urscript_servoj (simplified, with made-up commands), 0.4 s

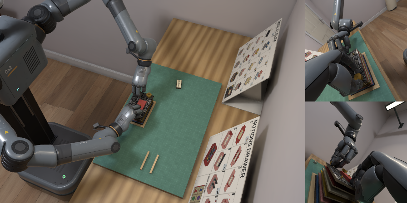R joints 71 41 -93 77 -129 -34 -149, 571 111 91, 27 76 -59, 20 55 81, 0, tips 23 44 80, 23 36 118, 6 44 75, -13 41 66. L joints 84 81 -95 106 133 -46 -62, 531 218 93, 1 0 -100, -15 99 0, 13, tips 19 -33 123, 25 -65 124, 6 -61 124, -14 -43 57. Torso joints 636. Base. Camera 920 -566 1205, -22 55 -81, 93 38 0
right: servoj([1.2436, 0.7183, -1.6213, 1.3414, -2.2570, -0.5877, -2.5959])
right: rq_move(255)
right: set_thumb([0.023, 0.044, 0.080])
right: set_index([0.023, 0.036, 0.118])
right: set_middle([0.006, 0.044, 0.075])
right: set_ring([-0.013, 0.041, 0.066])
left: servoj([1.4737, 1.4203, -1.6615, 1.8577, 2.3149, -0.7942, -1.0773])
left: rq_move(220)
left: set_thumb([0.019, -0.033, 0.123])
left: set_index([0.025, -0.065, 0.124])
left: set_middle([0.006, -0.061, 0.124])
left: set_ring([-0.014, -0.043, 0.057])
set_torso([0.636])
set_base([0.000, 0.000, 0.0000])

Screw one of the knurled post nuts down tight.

right: servoj([1.2377, 0.6998, -1.6152, 1.3289, -2.2544, -0.5830, -2.6035])
right: rq_move(254)
right: set_thumb([0.023, 0.045, 0.080])
right: set_index([0.024, 0.046, 0.122])
left: servoj([1.4729, 1.4198, -1.6602, 1.8541, 2.3169, -0.8026, -1.0816])
left: rq_move(214)
left: set_thumb([0.019, -0.031, 0.123])
left: set_index([0.025, -0.066, 0.125])
left: set_middle([0.006, -0.062, 0.124])
set_base([0.000, 0.000, 0.0002])
